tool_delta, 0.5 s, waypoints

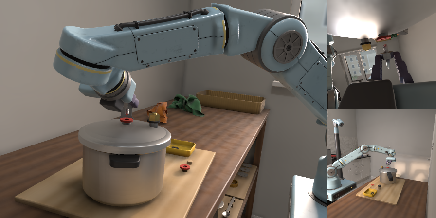R -58 120 608, 30 50 81, -94 0 35, 25. Camera 335, 2 21 98, 100 -8 0

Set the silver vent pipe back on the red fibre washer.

R508499505500500500475
